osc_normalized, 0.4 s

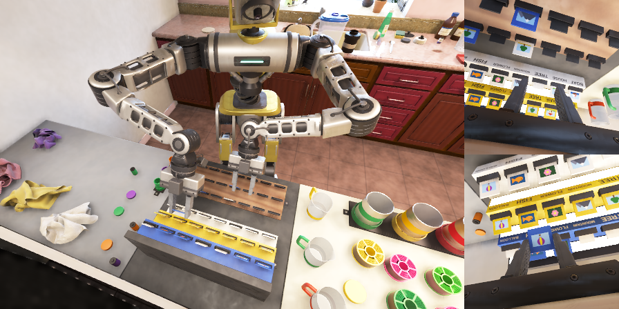R 538 -195 152, 52 -14 -84, 26 97 0, 38. L 425 -19 97, 52 -12 -84, 23 97 0, 46. Base. Camera 794 -10 714, -64 -7 -76, -7 100 -3

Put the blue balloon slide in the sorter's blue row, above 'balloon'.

[0.155, -0.454, 0.086, 0.003, 0.000, -0.011, 0.38, -0.046, -0.258, -0.366, -0.004, -0.009, -0.036, 0.16, 0.000, 0.000, 0.000]
